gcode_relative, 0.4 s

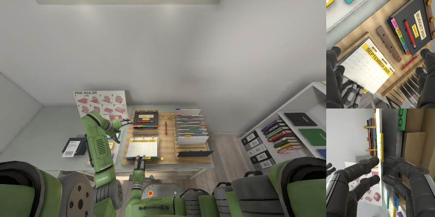R 315 142 92, 97 1 -24, -24 0 -97, 4, tips 19 -9 145, 18 11 145, -18 10 145, -18 -9 145. L 450 254 220, 30 -21 -93, 75 -54 37, 126, tips 18 74 147, 18 -74 147, -18 -74 147, -18 74 147. Base. Camera 108 1 862, 63 -1 -77, -1 -100 0

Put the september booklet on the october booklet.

T1 G91 G1 X-23.3 Y-20.0 Z5.1 A0.0 B4.6 C0.1 S3.1
T2 G91 G1 X-0.1 Y0.4 Z-0.1
